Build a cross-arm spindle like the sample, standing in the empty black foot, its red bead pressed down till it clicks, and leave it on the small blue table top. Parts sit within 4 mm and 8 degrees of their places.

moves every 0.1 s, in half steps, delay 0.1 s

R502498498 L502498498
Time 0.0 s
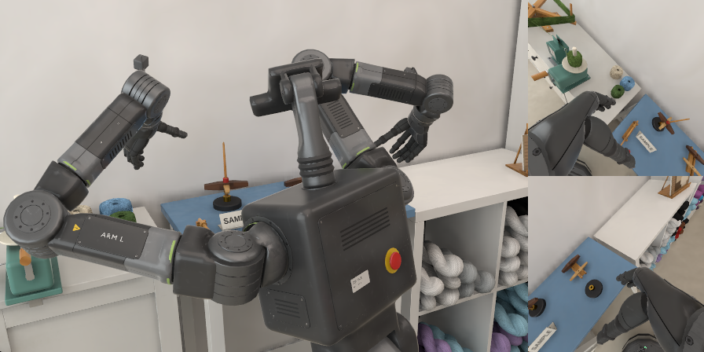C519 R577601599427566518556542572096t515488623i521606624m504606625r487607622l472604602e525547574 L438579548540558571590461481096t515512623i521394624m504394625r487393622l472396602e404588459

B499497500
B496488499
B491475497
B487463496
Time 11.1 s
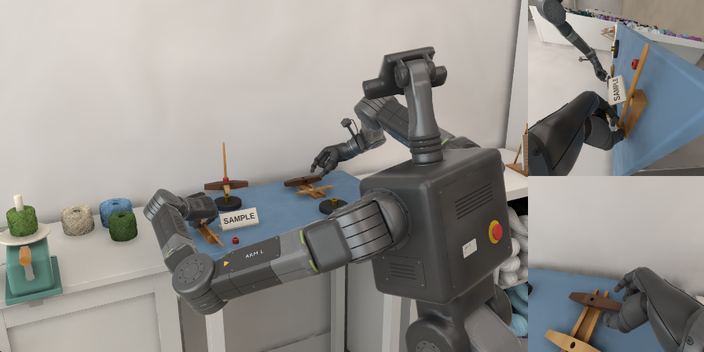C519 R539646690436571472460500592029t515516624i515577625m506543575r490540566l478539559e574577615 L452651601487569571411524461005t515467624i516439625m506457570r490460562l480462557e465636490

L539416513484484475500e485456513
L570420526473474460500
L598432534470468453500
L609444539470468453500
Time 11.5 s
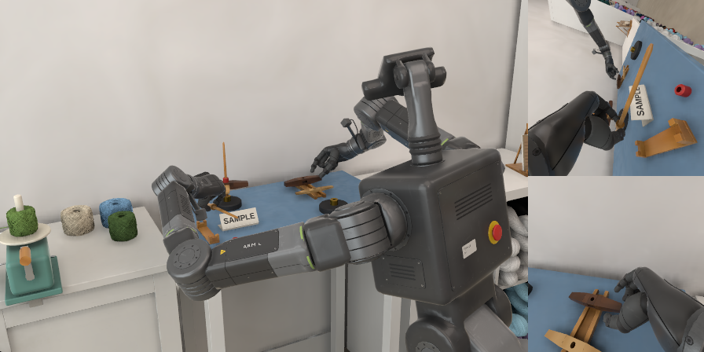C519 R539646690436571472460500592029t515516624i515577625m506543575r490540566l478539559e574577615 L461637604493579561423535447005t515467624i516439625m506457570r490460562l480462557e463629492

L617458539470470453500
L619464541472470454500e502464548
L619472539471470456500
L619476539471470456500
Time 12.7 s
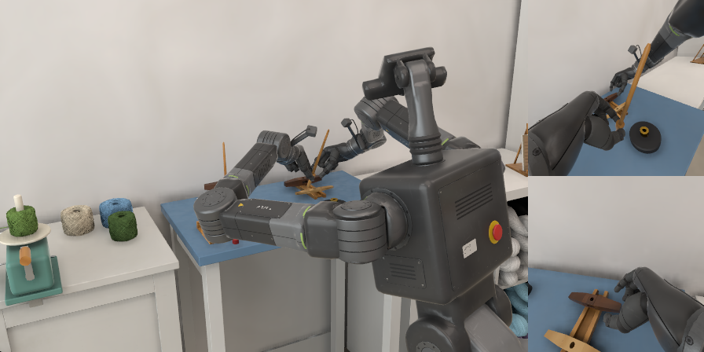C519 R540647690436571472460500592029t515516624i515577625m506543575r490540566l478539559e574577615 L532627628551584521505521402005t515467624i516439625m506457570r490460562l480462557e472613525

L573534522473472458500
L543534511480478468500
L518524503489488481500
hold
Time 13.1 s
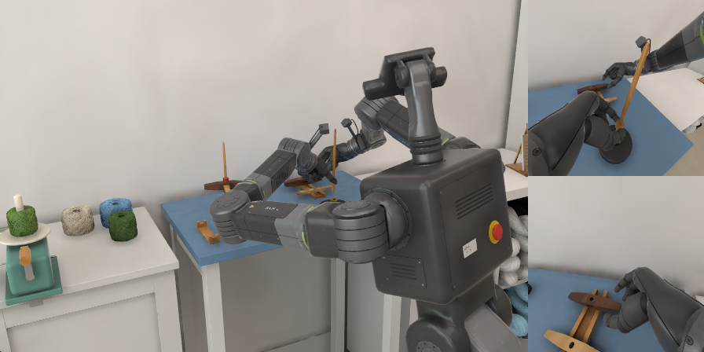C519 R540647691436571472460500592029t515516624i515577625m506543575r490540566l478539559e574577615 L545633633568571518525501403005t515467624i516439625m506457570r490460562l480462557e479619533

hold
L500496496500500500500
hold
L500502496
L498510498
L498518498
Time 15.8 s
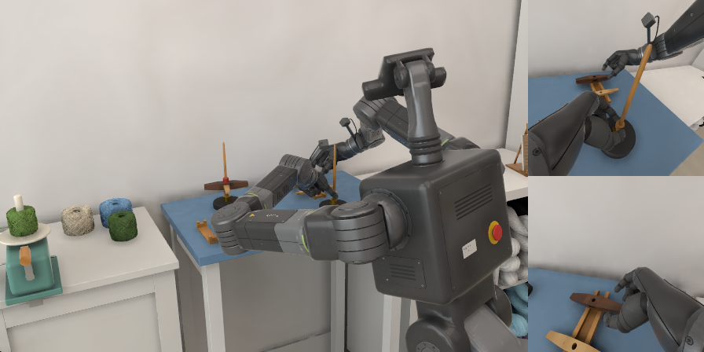C519 R539646690436572472460500592029t515516624i515577625m506543575r490540566l478539559e573576614 L545644633568571519525501403007t515469624i516437625m506457570r490460562l480462557e480625532

L481478492t500509500i500492500m500500502r500500502l500500501
L459458491l499499502
L431452507500496500500t500506500m500500502r500500502l499499502
L413458529498492500500m500500502r500500502
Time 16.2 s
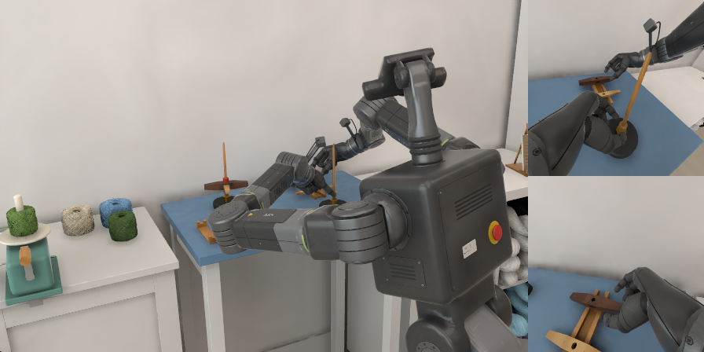C519 R539646690436572472460500592029t515516624i515577625m506543575r490540566l478539559e573576614 L542641632568571519526501403017t515476624i516430625m506457572r490460564l479462558e478623530

L407484559498488498500l500499501e511482517
L415510582500486498500t500501500i500499500e531492537
L430536593500486500500r500499501e550504554
L451548592500486500500e565510563
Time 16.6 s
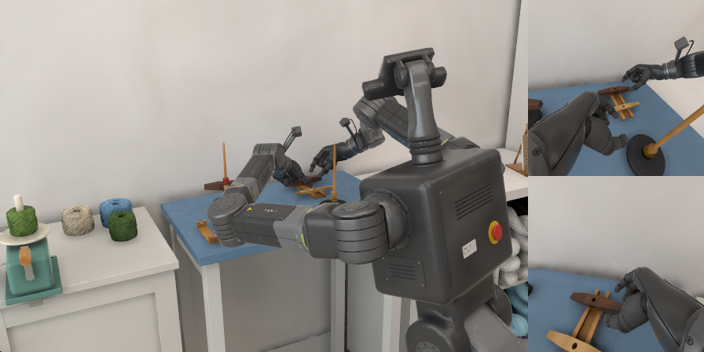C519 R539646690436572472460500592029t515516624i515577625m506543575r490540566l478539559e573576614 L524637642567570523532500405021t515478624i516428625m506457574r490460565l479461559e479620533

L478550575500488500500i499500500
L500546552500490500500
L508528525e530500522
hold
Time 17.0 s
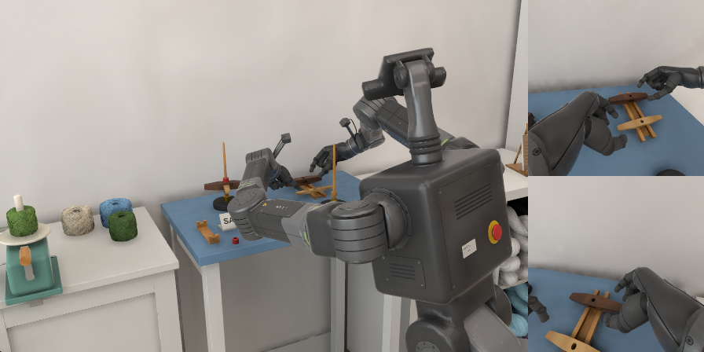C519 R539646690436572472460500592029t515516624i515577625m506543575r490540566l478539559e573576614 L518646658566570527539499408021t515479624i515428625m506457574r490460566l479461559e491621543

hold
hold
hold
hold
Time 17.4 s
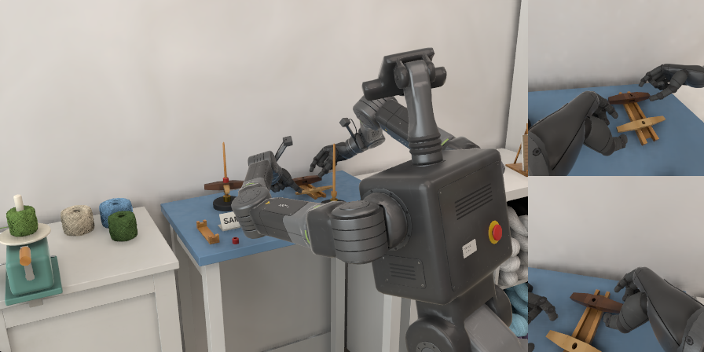C519 R539646690436572472460500592029t515516624i515577625m506543575r490540566l478539559e573576614 L518648659565570528540499408021t515479624i515428625m506457574r490460566l479461559e491621544

R500496498
R500494496
hold
hold
R500496496
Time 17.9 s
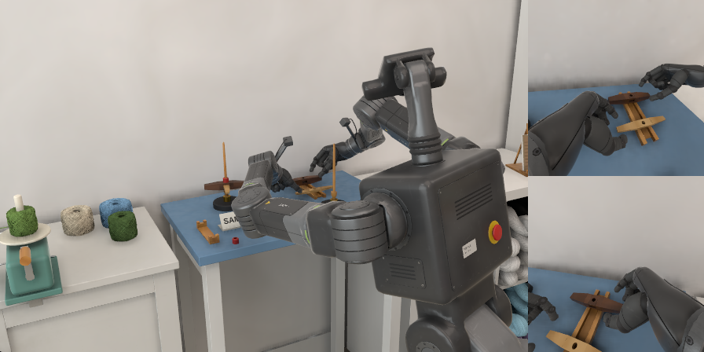C519 R539646690436572472460500592029t515516624i515577625m506543575r490540566l478539559e573576614 L518648659565571528540499408021t515479624i515428625m506457574r490460566l479461559e491621544

L500498498
hold
R492506493t500505500i500495500 L506504500t500496500i500505500
R479522488500500502500 L518516503502498502500e511500507
R471530486t500505500i500495500 L526524506t500496500i500505500e513498509
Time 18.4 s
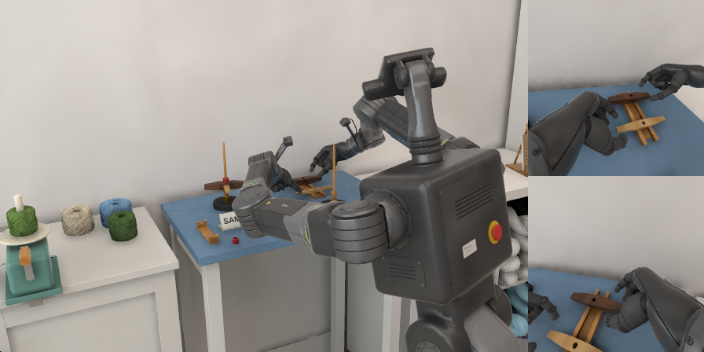C519 R538646690436572472460500592028t515517624i515576625m506543575r490540566l478539559e573576614 L519648659565570528540499408020t515478624i515429625m506457574r490460566l479461559e492621544

R477524488t500504500i500495500 L522520506t500496500i500505500e511496511
R487510493t500504500i499495500 L514512503i500505500e509498509
R494502494t500504500i499495500 Lt500497500i501505500e508500505
R498496496500500500500t500504500i500495500 Lt500496500i501505500
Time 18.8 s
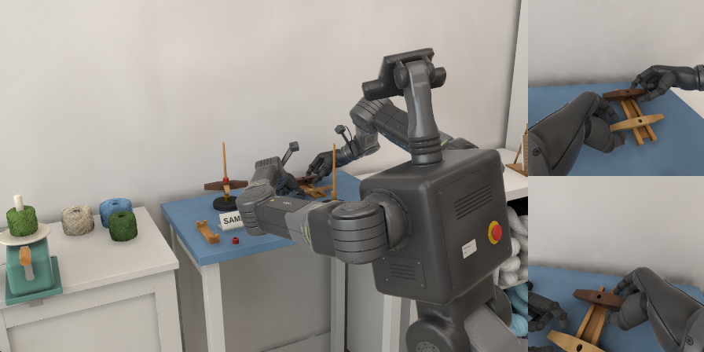C519 R534651688436571472460500592018t515523625i515570625m506543575r490540566l478539559e571579613 L522653661564571529541500409012t515473624i515435625m507457574r490460566l479461559e494620546

Rt500505500i500495500 Li501505500
R500498498t500505500i500494500 Lt500496500i500505500
Rt500505500i500495500 Lt499496500i500505500
Rt500501500i500498500
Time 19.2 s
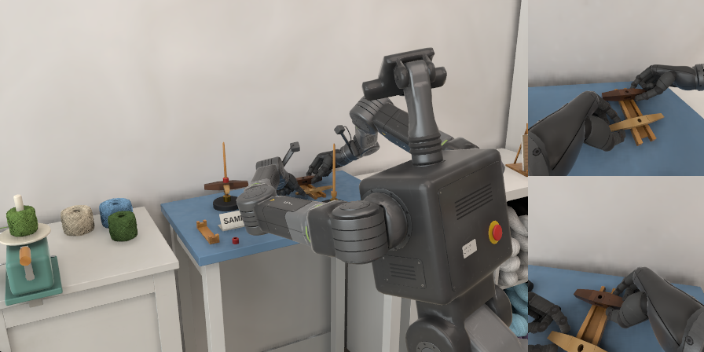C519 R534651688436571472460500591011t515528625i515564626m506543575r490540566l478539559e570579613 L523653661564571529541500409005t516469624i516441626m507457574r490460566l479461559e494620546

Rt500506498i501494498m500500499r500500499 Lt500497499i500504498
Rt501511497i502490497m500500497r500500497l501501498 Lt501492497i501509496m500500498r500500497l500500498
Rt501514496i502487496l501501497 Lt502488496i502512495m500500497l501500497
Rm500500497r500500497 Lm500500497
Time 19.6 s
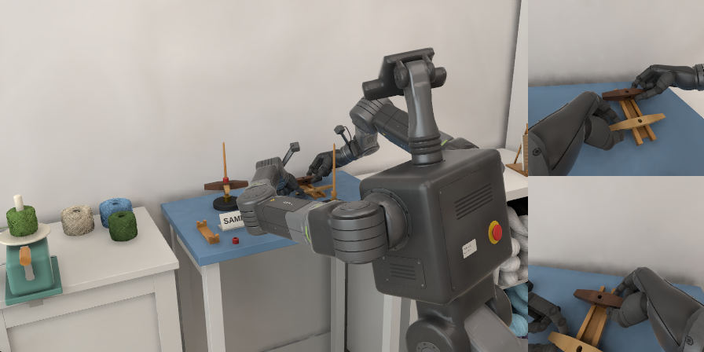C519 R534651688436571472460500592009t515529624i515563626m506543574r490540565l479539559e570579613 L523653661564571529541500409004t515468624i516443625m507457573r490460566l479461559e494620546

Rt501514496i502487496m500500497r500500498l502498499 Lt502488496m500500497r500500497l501499497
Rr500500498l501499500 Lm500500497
Rl501499500 Lm500500497r499500497l500500498
Rl501499501 Lm500500497r499500497l500500498
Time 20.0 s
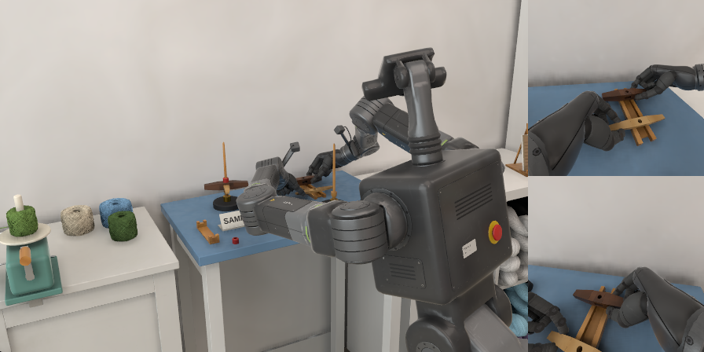C519 R534651688436571472460500592008t515530624i516562626m506544570r490540562l480538556e570579613 L523653661564571529541500409003t515467624i516443625m507456569r491460562l479460555e494620546

hold
Lm500500497r500499497l500499498
hold
Lm500500497l500499498
hold
Lm500499498r500499499l500499499
hold
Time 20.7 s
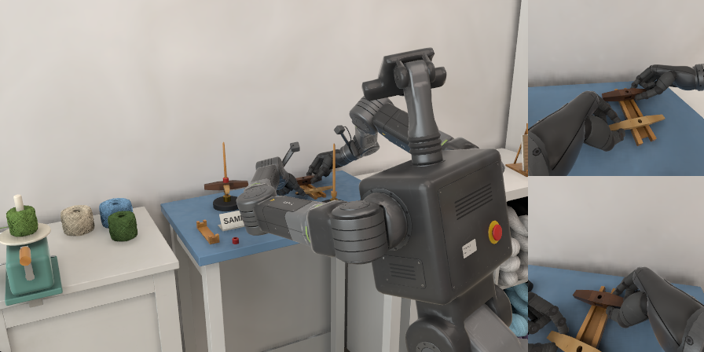C519 R534651688436571472460500592008t515530624i516562626m506544570r490540562l480537557e570579613 L523653661564571529541500409003t515467624i516443625m507456563r490458557l478458551e494620546

hold
Lr500499499l501501502
hold
hold
Ll501500502
hold
Ll501501502
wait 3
L500468494e494474500
L501438486500502500500e482458495
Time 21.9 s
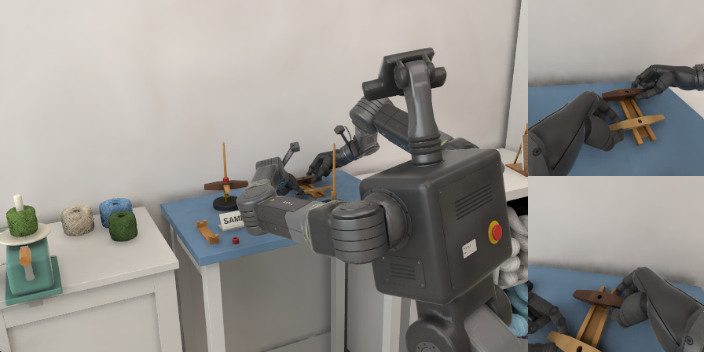C519 R534651688436571472460500592008t515530624i516562626m506544570r490540562l480537557e570579613 L523653661564571529541500409003t515467624i516443625m507455563r490457556l479460555e494620546

L499416458502504500500e454454472
L496418427500508500500
R500490496 L479422404500510500500
R498480496500498500500 L464434399500512498500
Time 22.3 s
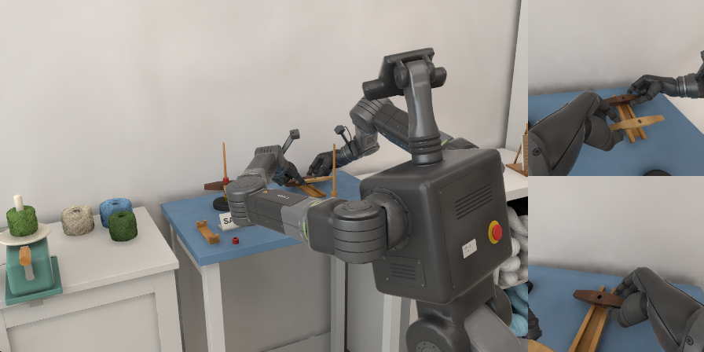C519 R534651688436571472460500592008t515530624i516562626m506544570r490540562l480537557e570579613 L523640654565571528539501408003t515467624i516443625m507455563r490457556l479460555e485612540

R496452494500488500500 L444446397500512498500
R491426485500476500500 L432454400500514500500e440498419
R481418462500458500500 L417462405500514500500e448502422
R469432435500442500500 L411470413500514500500e459508429
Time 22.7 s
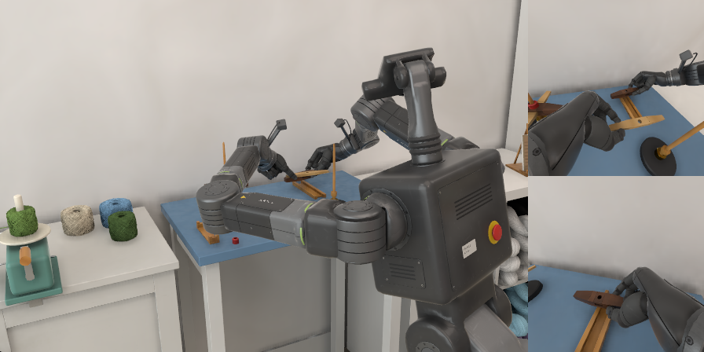C519 R533644686438571467453500588008t515530624i516562626m506544570r490540562l480537557e572576613 L513629635567571523532501405003t515467624i516443625m507455563r490457556l479460555e471609524

R459452414500432500500 L400482424498514498500e471516442
R452464402500428500500 L391488433498516498500e480516454
R446476391498428500500e490508495 L384496449500516500500e490514475
R443482387498430500500e496498494 L385502463500514500500
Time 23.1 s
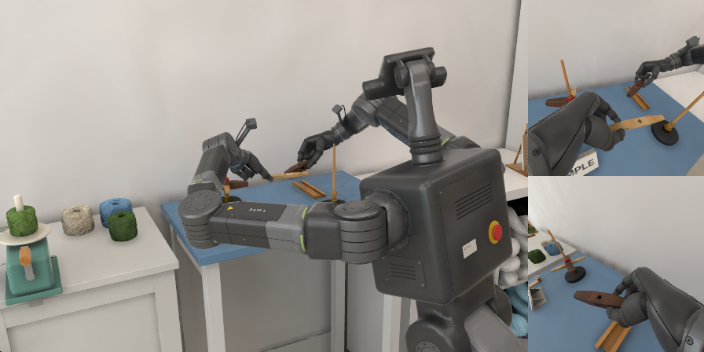C519 R527633671457572445421500561008t515530624i516562626m506544570r490540562l480537557e572574612 L495625620569571517523500403003t515467624i516443625m507455563r490457556l479460555e465611511

R443484385500434500500e498492496 L403508486500514500500
R445484385500438502500e481502484 L427512504500512500500
R447484385500444502500e458512469 L463510513500510500500
R449484390498450500500 L489504511
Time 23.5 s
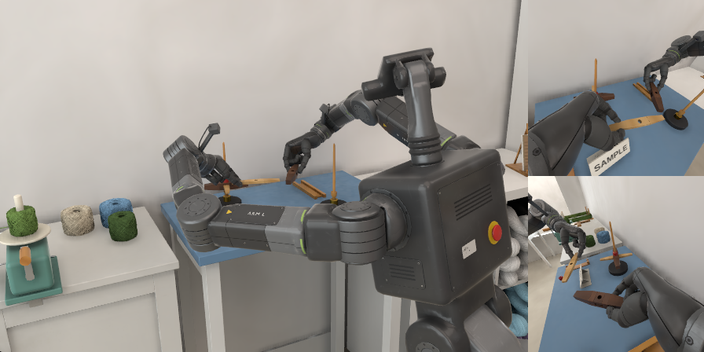C519 R517630648486571431402501521008t515530624i516562626m506544570r490540562l480537557e570572610 L475627615570570510514501401003t515467624i516443625m507455563r490457556l479460555e466612514

R457484404498462500500
R470484427500474500500
R485488459500486502500
hold
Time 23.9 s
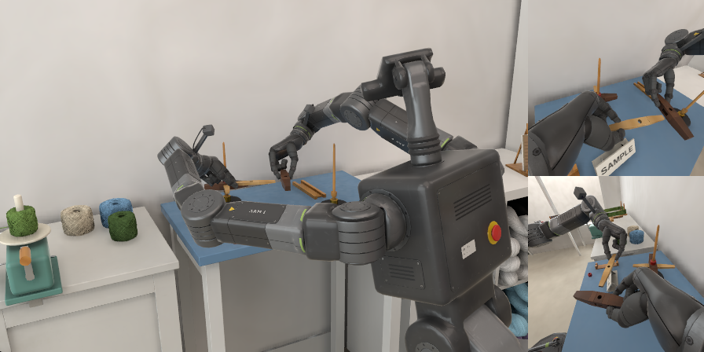C519 R509628630505571430400501493008t515530624i516562626m506544570r490540562l480537557e563573601 L473628617571570509512501401003t515467624i516443625m507455563r490457556l479460555e467612517

hold
hold
hold
R502496498
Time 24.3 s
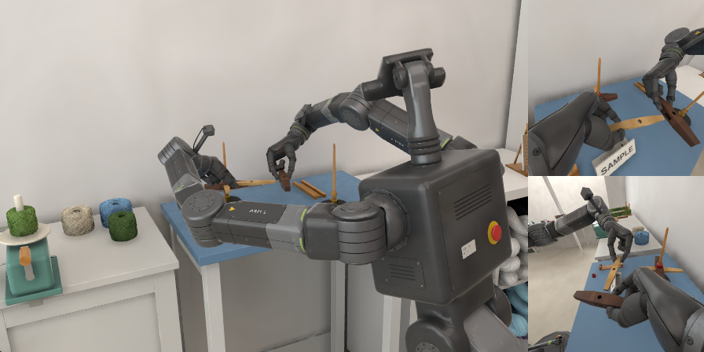C519 R508627628507571430400500491008t515530624i516562626m506544570r490540562l480537557e562573600 L473628617570570509512501401003t515467624i516443625m507455563r490457556l479460555e467612517

hold
L504496498
hold
hold
L504498498
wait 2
L506496498504500500500
L512496497506498500500
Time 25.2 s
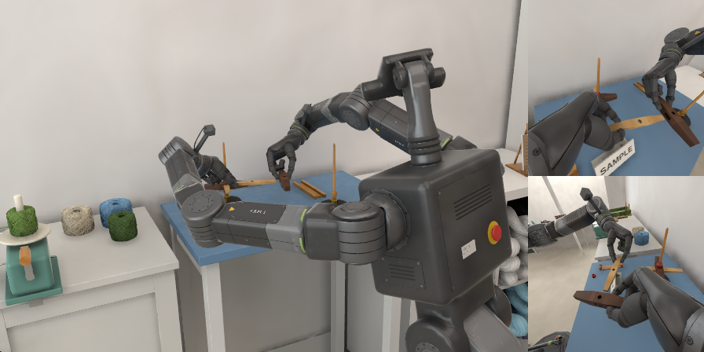C519 R508627628507571430400500491008t515530624i516562626m506544570r490540562l480537557e562572600 L474628617570570509512501401003t515467624i516443625m507455563r490457556l479460555e467612516

L516496497506498500500
L518496497
L518496499
L516498499
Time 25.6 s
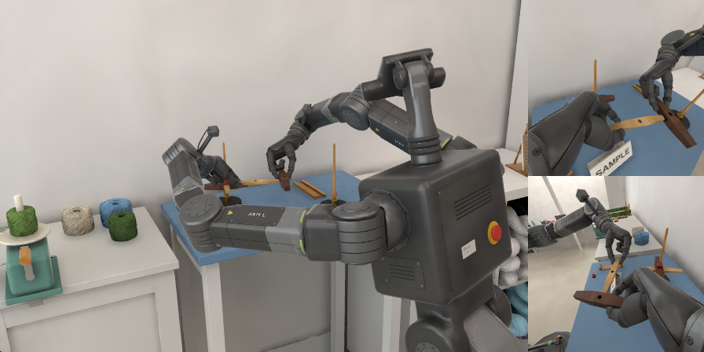C519 R508627628507571430400500491008t515530624i516562626m506544570r490540562l480537557e562572600 L476627617570570512513504401003t515467624i516443625m507455563r490457556l479460555e466613514

hold
L506498498
hold
hold
L502498500
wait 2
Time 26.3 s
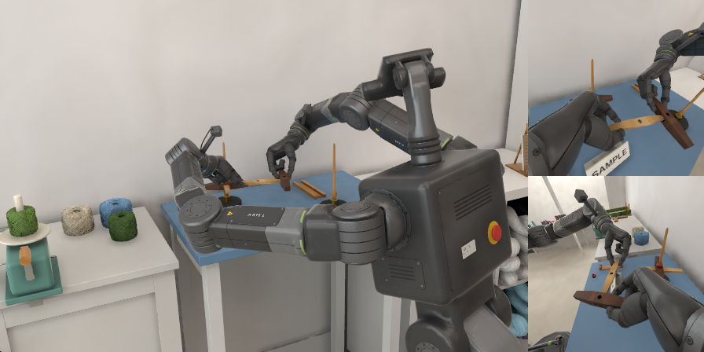C519 R508627628507571430400500491008t515530624i516562626m506544570r490540562l480537557e562572600 L478627617570570512513504401003t515467624i516443625m507455563r490457556l479460555e466614514

L516498499
L528498500
L540498501
L544496503
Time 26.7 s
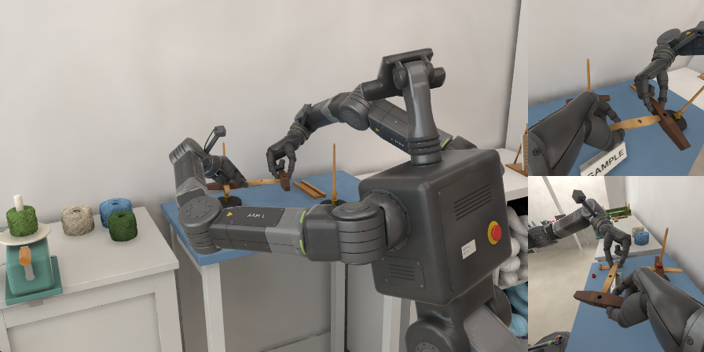C519 R508627628507571430400500491008t515530624i516562626m506544570r490540562l480537557e562572600 L481627617570570512513504401003t515467624i516443625m507455563r490457556l479460555e466614513

L548498504
L548498504
L548498504500500498500
L544498501e502496504
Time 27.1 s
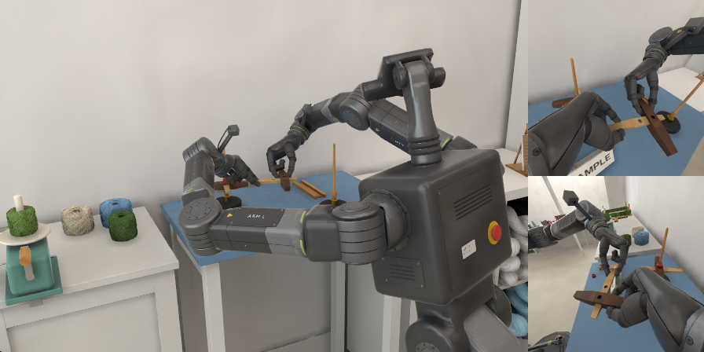C519 R508627628507571430400500491008t515530624i516562626m506544570r490540562l480537557e562572600 L490627618570570512513504401003t515467624i516443625m507455563r490457556l479460555e466615513

L538498501
L528496500
L516498499
R502498500
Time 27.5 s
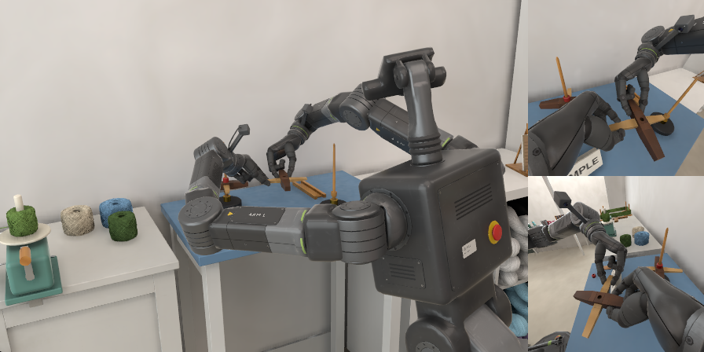C519 R508627628507571430400500491008t515530624i516562626m506544570r490540562l480537557e562572601 L496627619571570512513504401003t515467624i516443625m507455563r490457556l479460555e466614513

hold
hold
hold
Lt501494498i501506498l500501501
L502498500500500498500t499500500i500501500l500500501
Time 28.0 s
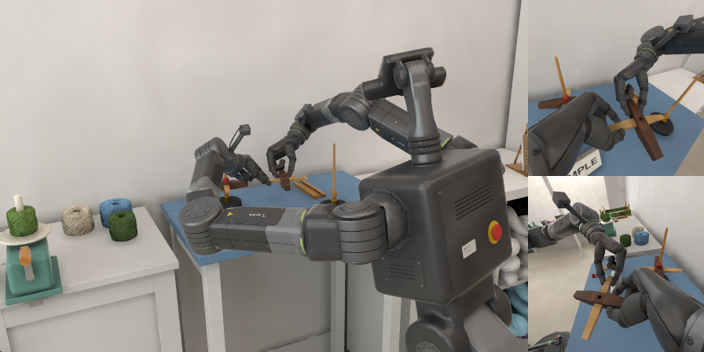C519 R508627628507571430400500491008t515530624i516562626m506544570r490540562l480537557e562573601 L497627619571570512513504401003t516467624i516443625m507455563r490457556l479460555e466614513

Lt500501500i500499500l500499500
Lt500501500i500498500l500499499
L500496498t501502500i500498500
L496492498t500502500i499497500
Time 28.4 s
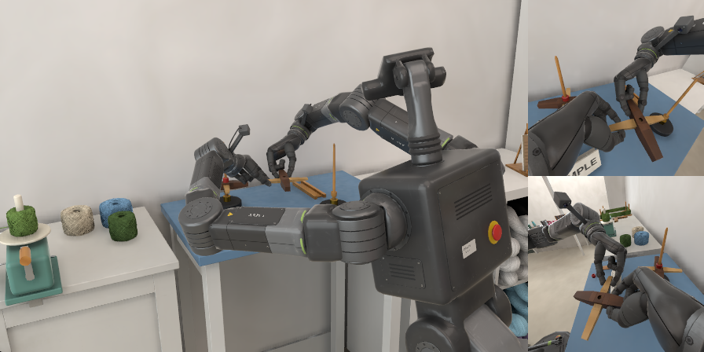C519 R508627628507571430400500491008t515530624i516562626m506544570r490540562l480537557e562573601 L497628619571569512513504401006t515469624i516441625m507455563r490457556l478460555e466615513

L478474494500500502500t500509500i499490500m500501504r500501504l500500502
L461458489500496502500t499514500i499484500
R504496498 L446452470498476502500t500511500m500501508r500502507
R508490499 L444466445498452502500i500492500m499501507r500501504l500500502
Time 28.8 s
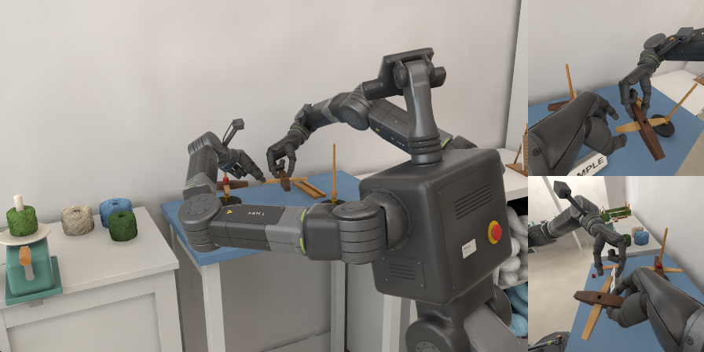C519 R508627628507571430400500491008t515530624i516562626m506544570r490540562l480537557e562573601 L491622618571569513515504401023t515480624i515428625m507456566r490458559l478460556e465612513

R526466504500506500500 L450486422498436502500m499500506r500500504
R546436508500512500500 L463510407498430500500r500500502
R565408515500520500500e537428483 L478526402498430500500r500500502l501500501e482474370
R575394518500524500500e554416482 L486536403496432500500m500500501r500500502
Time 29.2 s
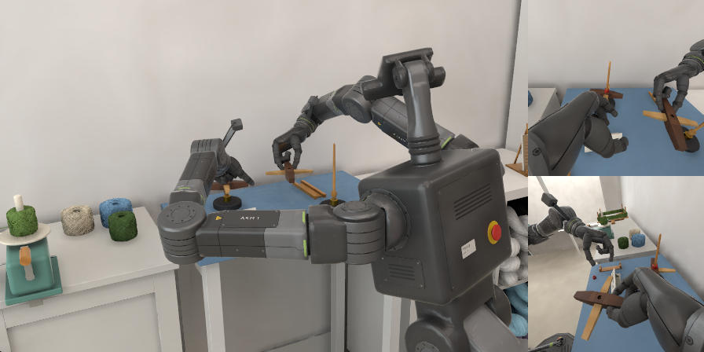C519 R514619629503571430400500496008t515530624i516562626m506544570r490540562l480537557e564567599 L481622603558571540555502417028t515483624i515423625m506457573r490459564l478460558e459607490

R583388521498530500500e566412481 L491544407496432498500r500500502
R587388521498532500500e576414478 L491550411498430498500l500501501
R594396523498538500500e586416473 L493558415498430500500
R602410524498546500500e599416468 L494562421496430500500
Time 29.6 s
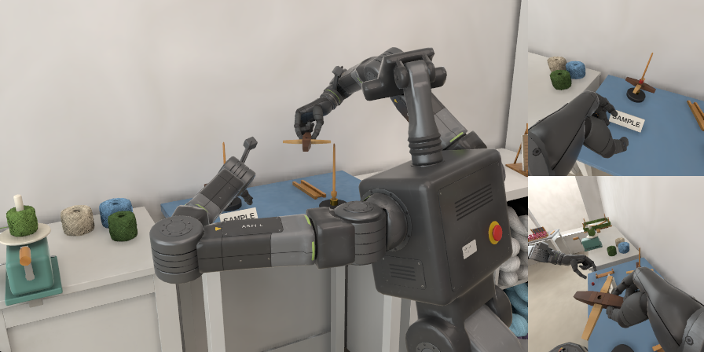C519 R529598634488570430402500517008t515530624i516562626m506544570r490540562l480537557e577550594 L478631586534571562587501451028t515483624i515423625m506457574r490459566l479461559e459606470

R610456525496554500500e591430461 L497564438496432500500
R607504522496556500500e565450463 L498566454496434500500
R577546516498544500500e530478476 L500560480496444500500
R539556509500528500500 L500550500498456500500
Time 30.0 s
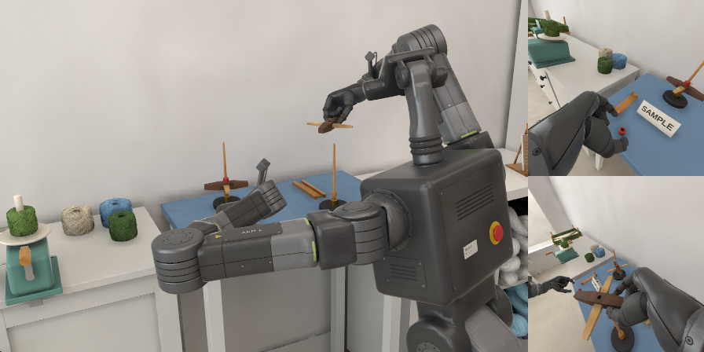C519 R549592639463569437414501551008t515530624i516562626m506544570r490540562l480537557e594536587 L476643574505572570600500493028t515483624i515423625m506457574r490459566l478461559e459612470

R514544503500514500500 L499532508498474500500
R504516500
hold
hold
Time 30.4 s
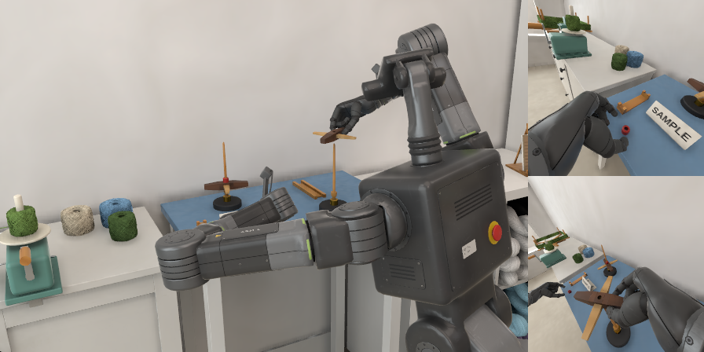C519 R551599640457568441419501559008t515530624i516562626m506544570r490540562l480537557e595535586 L475649575494572569600500509028t515483624i515423625m506457574r490459566l478461559e459617480

hold
L502500500
hold
R500500500 L502500500
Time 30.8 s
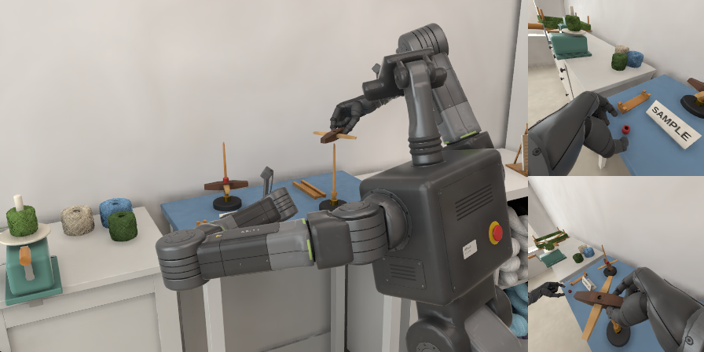C519 R551599640458569441419501559008t515530624i516562626m506544570r490540562l480537557e595535586 L475649575494572569600500509028t515483624i515423625m506457574r490459566l478461559e459617480

R500500500 L502500500
hold
hold
hold
R502504498498500500500l500499501 L501512512t500498500i500503500
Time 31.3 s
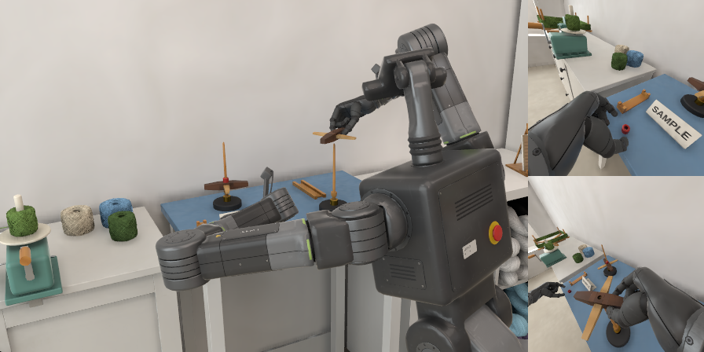C519 R551599640458569441419501559008t515530624i516562626m506544570r490540562l480537557e594535587 L475649575494572569600500509028t515483624i515423625m506457574r490459566l478461559e459617481

R504510498t501511497i501489497 L500526524t500495500i500505500
R504520498 L500528526
R502526498498500502500e487512513 L499518518500500502500t500496500i500505500
R502536498l501499501 L499506508t500497500i500505500
